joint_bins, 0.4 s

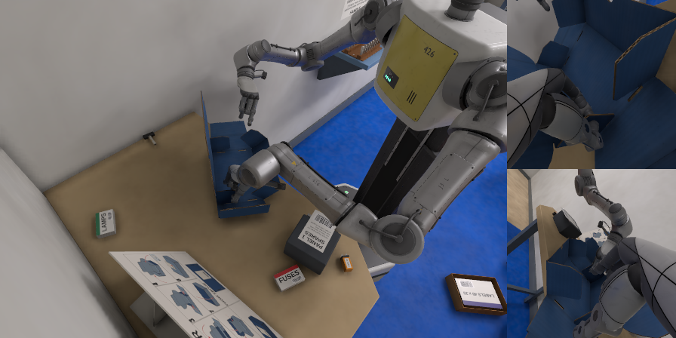R joints 10 42 -5 117 95 -68 -65, 539 -217 104, 32 43 -85, -2 90 44, 58, tips 10 0 134, 17 101 137, 7 47 80, -11 44 71. L joints 47 35 -54 99 60 -62 -45, 661 64 43, 40 11 -91, 13 98 17, 0, tips 18 -43 121, 20 -57 123, 7 -48 68, -11 -47 60. Torso joints 763. Base. Camera 777 581 814, -21 -60 -77, -96 28 4

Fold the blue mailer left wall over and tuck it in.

123 127 130 128 130 129 109 147 129 129 128 128 128 128 128 128 128 128 128 127 128 128 128 128 128 128 128 0 128 128 128 128 128 128 128 128 128 128 128 128 128 128 128 128
